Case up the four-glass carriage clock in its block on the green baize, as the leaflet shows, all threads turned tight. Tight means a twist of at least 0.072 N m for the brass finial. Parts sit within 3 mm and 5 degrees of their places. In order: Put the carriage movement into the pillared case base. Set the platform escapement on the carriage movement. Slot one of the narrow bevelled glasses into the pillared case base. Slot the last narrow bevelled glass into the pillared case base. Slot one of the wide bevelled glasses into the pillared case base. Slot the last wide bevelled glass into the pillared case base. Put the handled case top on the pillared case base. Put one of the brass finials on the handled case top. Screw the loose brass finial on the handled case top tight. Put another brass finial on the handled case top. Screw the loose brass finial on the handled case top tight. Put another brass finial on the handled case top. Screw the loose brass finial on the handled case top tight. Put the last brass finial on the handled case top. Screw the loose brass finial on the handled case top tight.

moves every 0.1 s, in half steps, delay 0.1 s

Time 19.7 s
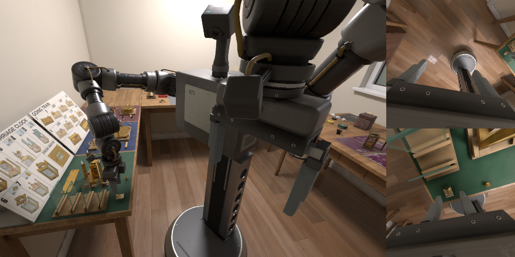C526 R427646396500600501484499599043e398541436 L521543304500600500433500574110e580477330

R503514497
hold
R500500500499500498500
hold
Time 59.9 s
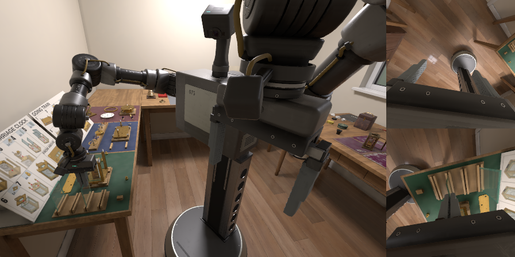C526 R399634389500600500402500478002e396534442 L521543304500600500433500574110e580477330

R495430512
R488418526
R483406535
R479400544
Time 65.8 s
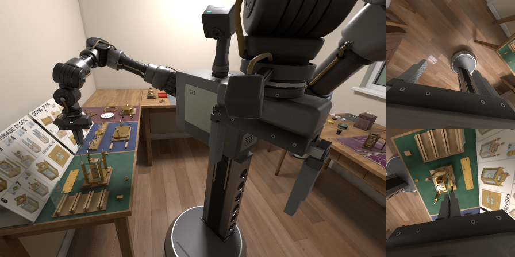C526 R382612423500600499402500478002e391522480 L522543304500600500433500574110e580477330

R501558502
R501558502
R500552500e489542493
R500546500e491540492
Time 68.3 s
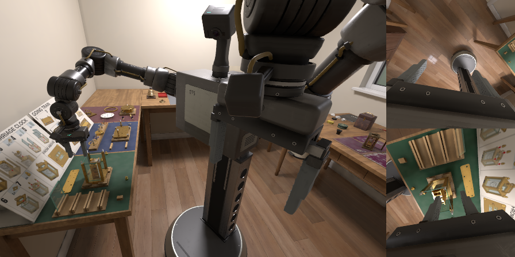C526 R380620411500600500402500479046e390529465 L522543304500600500433500574110e579477330

R480522396
R484526406
R487526422
R488522437
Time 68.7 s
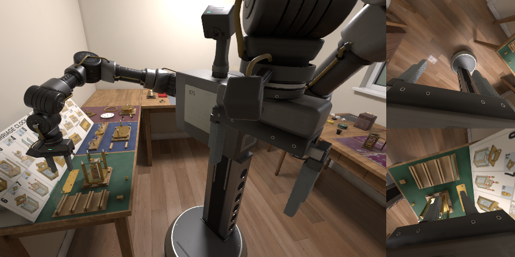C526 R376625391501600500402501479046e395534444 L521543304500600500433500574110e579477330

R491516458
R494510474500498500500
R495504488
hold
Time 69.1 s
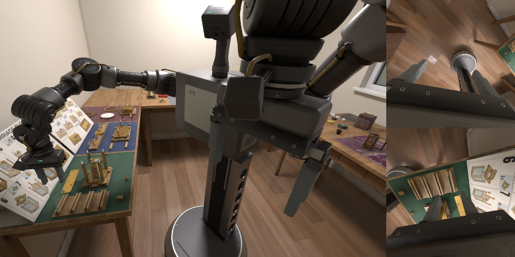C526 R374627383501600500402501478046e398537436 L521543304500600500433500574110e579477330

hold
R500500500
hold
hold
R500514500500500503494
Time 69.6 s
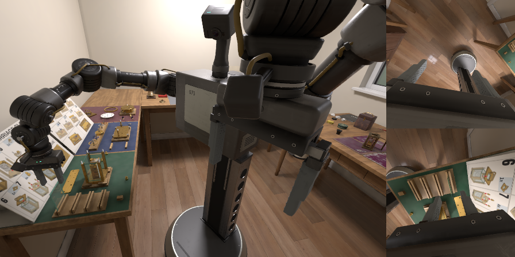C526 R374628383501600500402501478046e398537436 L521543304500600500433500574110e579477330

R502528499
R503538500
R500534500500500500494
R498528501
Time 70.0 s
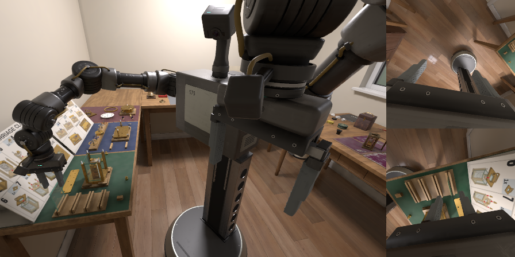C526 R375632383499600500402499478040e398540436 L521543304500600500433500574110e579477330

R500518500500500500496
R500508500
hold
hold
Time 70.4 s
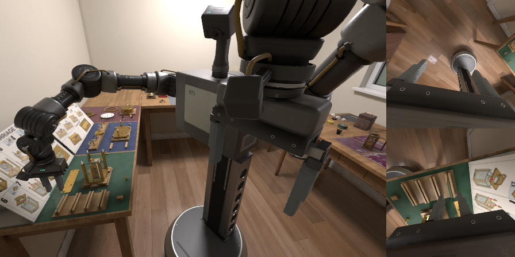C526 R374636383499600500402500478030e397543435 L521543304500600500433500574110e579477330

R500500500500500500494
hold
R500500500500500500494
hold
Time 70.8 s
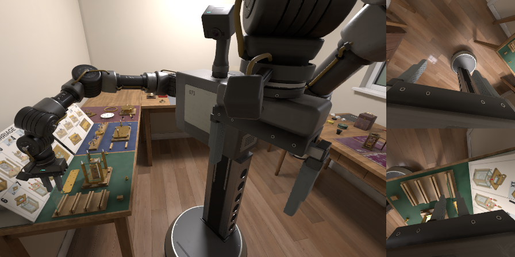C526 R374636383499600500402499478024e398543435 L521543304500600500433500574110e579477330

R501500502500500500494
hold
R500500500500500500496
hold
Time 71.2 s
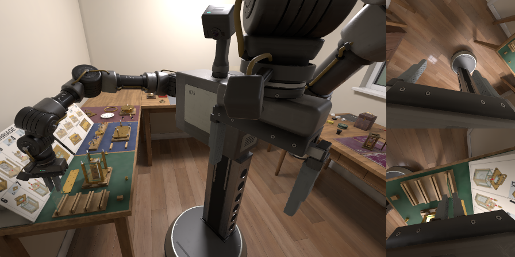C526 R374636383499600500402500478012e397543436 L521543304500600500433500574110e579477330

R500500500500500500497
hold
hold
hold
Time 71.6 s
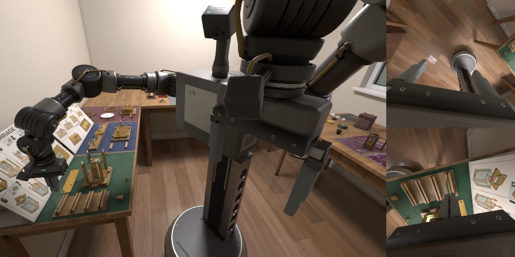C526 R374636383499600500402500478002e397543435 L521543304500600500433500574110e579477330

R500476500
R501450502
R504432505
R507428515
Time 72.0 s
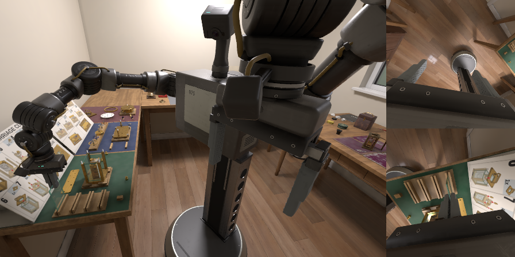C526 R375629383499600500402499478002e397538437 L521543304500600500433500574110e579477330

R515416527e495436538
R521404537e496424554
R526396546
R530398554
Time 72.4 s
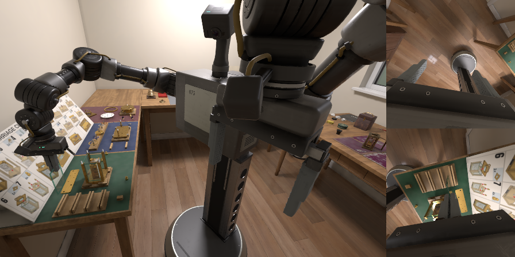C526 R378611390499600500402499478002e397524447 L521543304500600500433500574110e580477330

R536412567e504426576
R544434580e501434588
R552462595e495458599
R555484603e487482603
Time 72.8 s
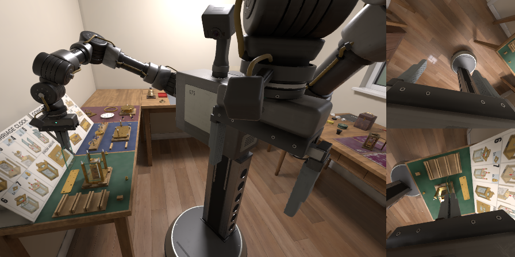C526 R387597404499600500402499478002e396512464 L522543304500600500433500574110e580477330

R553498599e488496597
R549500589e491500586
R541504573e496504569
R532504554e499504551
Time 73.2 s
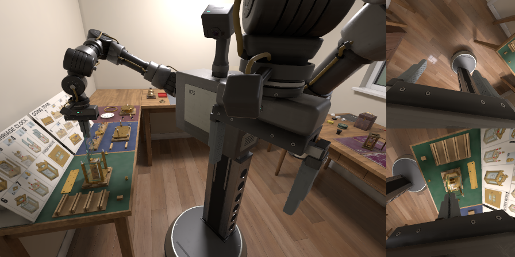C526 R395597420499600500402499478002e395511478 L521543304500600500433500574110e580477330

R521512534
R510516518
R502514506500500497500
hold
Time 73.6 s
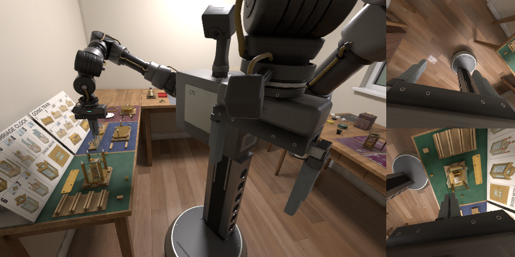C526 R399599427500600500402500478002e394513485 L521543304500600500433500574110e580477330

hold
hold
hold
hold
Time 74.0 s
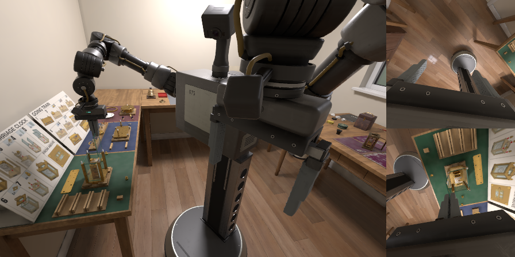C526 R399599427500600500402500478002e394513485 L521543304500600500433500574110e580477330

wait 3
R500504503
R498508504497500500500
R498512504
R500514503496500498500
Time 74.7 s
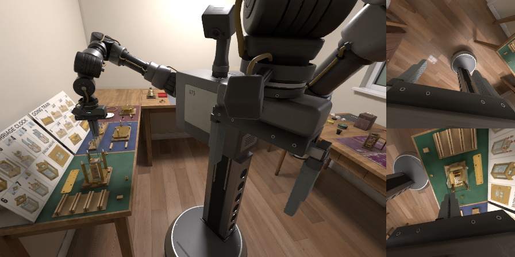C526 R399600427500600499402500478002e394514486 L522543304500600500433500574110e580477330

R500514503497500500500
R500512503497500500500
R501508502
R501506502
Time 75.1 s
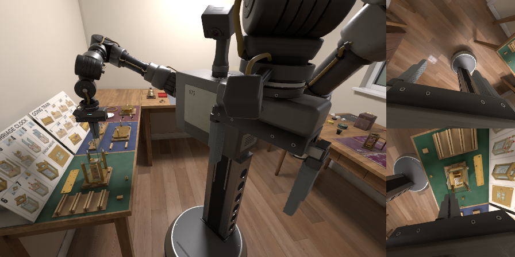C526 R399603427501600497402500478002e393517488 L521543304500600500433500574110e580477330

R500504500
hold
hold
hold
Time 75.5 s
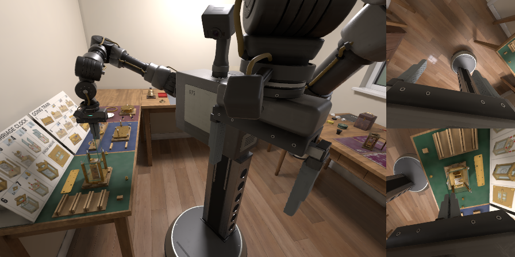C526 R399604428501600497402500478002e393517488 L521543304500600500433500574110e580477330

R502502499498500501500
R502506499
R500508500
R500508500499502498500
R500506500
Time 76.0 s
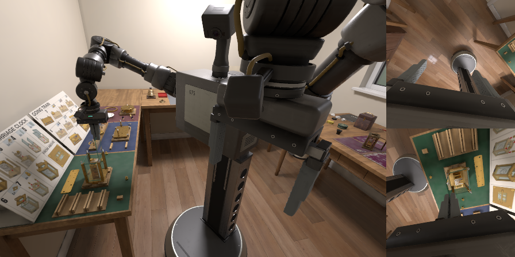C526 R399605427500600496402500478002e392518488 L521543304500600500433500574110e580477330

R498504501
R500502503
R500500503
R501500502501500502500
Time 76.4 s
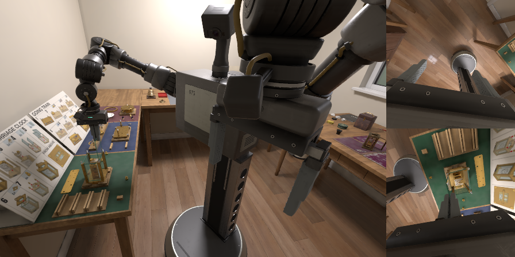C526 R399606427501600496402500479002e392519489 L521543304500600500433500574110e580477330

R500500500504500502500
R502504496507500502500
R500506494507500502500
R502506496
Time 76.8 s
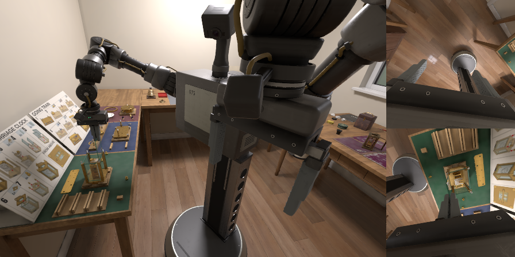C526 R399606427500600498402500479002e392518487 L521543304500600500433500574110e580477330

R500506497
hold
hold
hold
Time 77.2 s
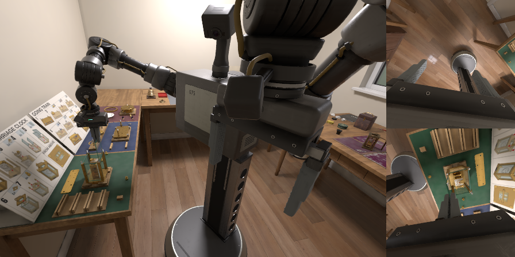C526 R399607427500600500402500479002e392518484 L521543304500600500433500574110e580477330

hold
R500518500
R500538500
R500552500
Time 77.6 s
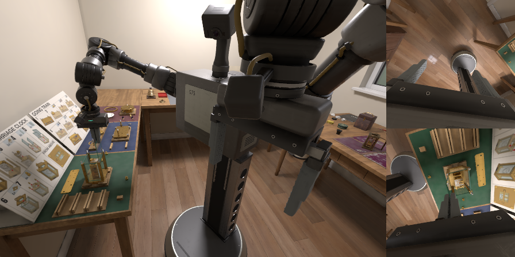C526 R399611427500600500402500479002e391520483 L522543304500600500433500574110e580477330

R500556500e490528485
R500558500502498499500e490528485
R501556502e491530484
R501552502
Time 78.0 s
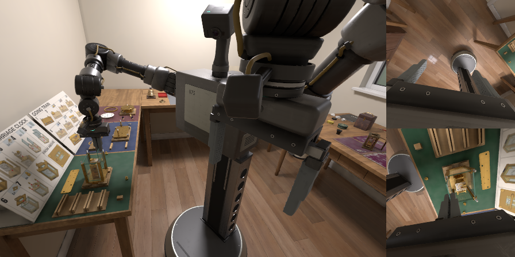C526 R399621427500600501402500478002e390525481 L521543304500600500433500574110e580477330

R501546502
R500536500
R500526500
R500516500
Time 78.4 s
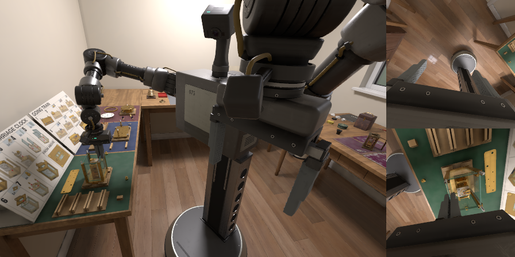C526 R399630427500600501402500478002e388531479 L521543304500600500433500574110e580477330

R500512500
hold
hold
R500500500
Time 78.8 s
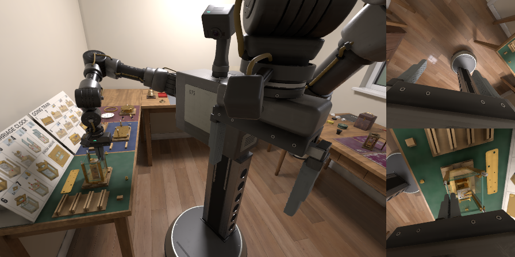C526 R399632427500600501402500478002e387533478 L521543304500600500433500574110e580477330

hold
hold
R500500500500500500510
hold
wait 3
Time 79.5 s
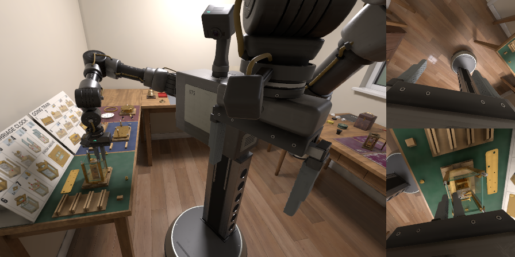C526 R399632427500600501402500478012e387533479 L521543304500600500433500574110e580477330

hold
R503496500 L500494500
R503482500e500480500 L500482500e500482500
R500466500e500462500 L500466500e502464499
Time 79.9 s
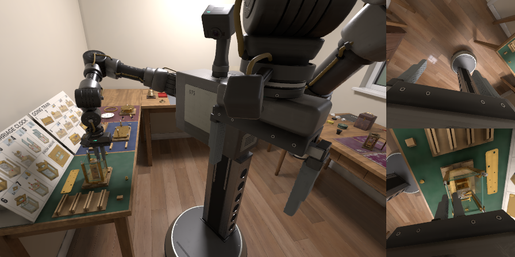C526 R399631427500600501402500478012e388532479 L521543304500600500433500574110e579476331

R500456500e499454498 L501456502e502454496
R501460502e500460500 L501460502e500460497
R500474500e500474500 L500474500e500474500
hold
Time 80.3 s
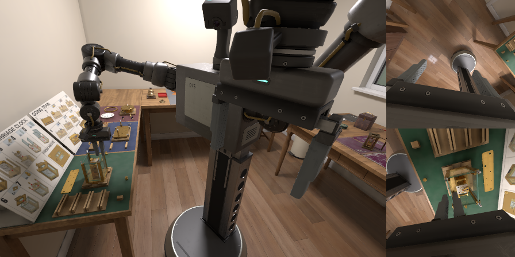C526 R399624427500600501402500478012e388525478 L521535304500600500433500574110e580469330

hold
hold
hold
hold
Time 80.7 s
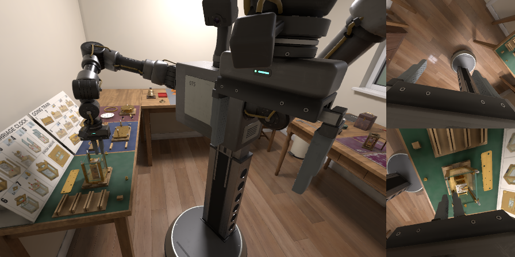C526 R399623427500600501402500478012e388524478 L521534304500600500433500574110e579468330

R501476502
R500456500500502500500
R500458500500514500500
R501476502500524500500
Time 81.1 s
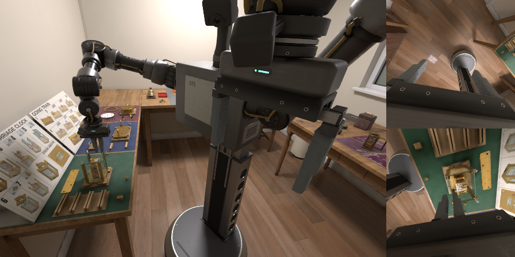C526 R399618427500600500402500479012e388520480 L521534304500600500433500574110e579468330

R500490500500528500500
R499496498500526500500
R500500500500528500500 L500500500
R500502500500532500500
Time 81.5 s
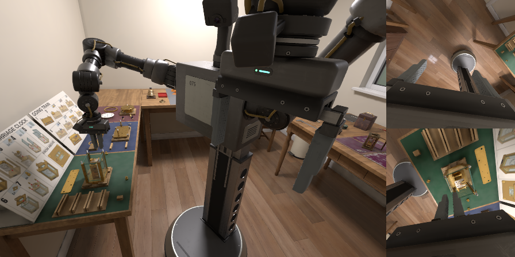C526 R399616427500600500400500495012e388520480 L521534304500600500433500574110e579468330

R500502500500534500500
R500502500500536500500e500498497
R500504500500538500500
R500504500500538500500
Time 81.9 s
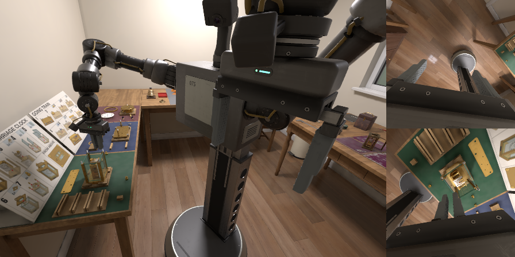C526 R399616427500600500402500522012e388520480 L521534304500600500433500574110e580467330

R500504500500536500500
R500504500500534500500
R501504502500528500500
R501504502500522500500
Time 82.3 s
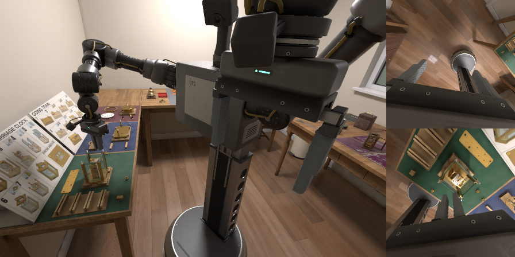C526 R399617427500600500411500545012e388522480 L521534304500600500433500574110e580467330

R501502502500514500500
R500502500500510500500
hold
hold
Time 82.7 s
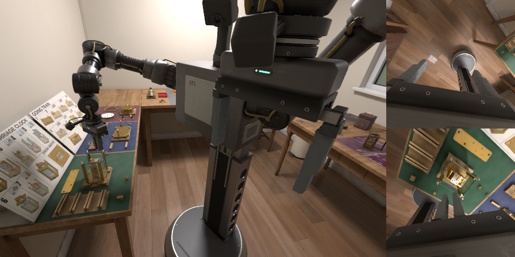C526 R399618427500600500415500553012e388522481 L521534304500600500433500574110e580467330

hold
B500500503
B500500510
B500500522
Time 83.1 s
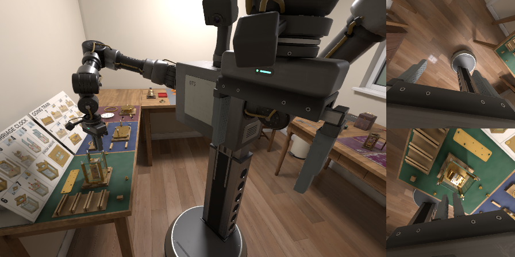C526 R399618425500600500415500553012e387522479 L523534304500600500432500573110e581467331

R502498499 B500500534
R502498496 L506500498 B500500545
B500500554
R503498497 B500500562
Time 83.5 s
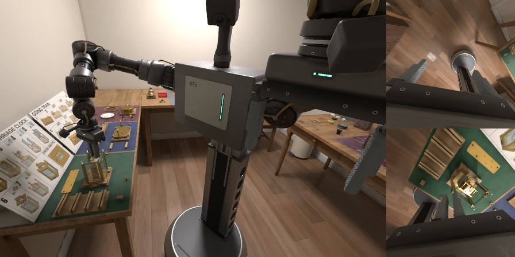C526 R402618411500600500410500543012e385522466 L538534303500600500425500566110e590467335

B500500570
B500500574
R502500499 L503500500 B500500577
B500500579
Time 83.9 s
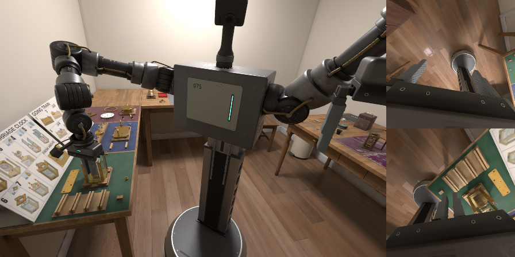C526 R414617379500600500402500521012e385522426 L572534307500600500411500546110e617467352

B500500579
L501500502 B500500577
B500500572
B500500566
